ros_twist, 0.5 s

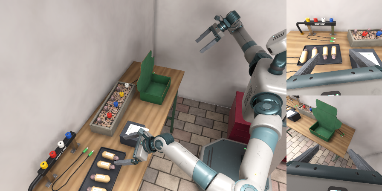R 467 -288 1106, 63 21 -74, 36 -93 5, 128. L 690 546 914, 80 1 -60, 10 -99 12, 128. Base. Camera 383 1037 1769, 27 -70 -66, -94 -35 -1

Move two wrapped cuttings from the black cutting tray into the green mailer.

right_twist: {linear: {x: 0.000, y: 0.000, z: 0.000}, angular: {x: 0.00, y: 0.00, z: 0.00}}
right_gripper: {position: 0.128}
left_twist: {linear: {x: -0.009, y: 0.034, z: -0.003}, angular: {x: 0.16, y: 0.00, z: 0.02}}
left_gripper: {position: 0.128}
cmd_vel: {linear: {x: 0.000, y: 0.000}, angular: {z: 0.000}}
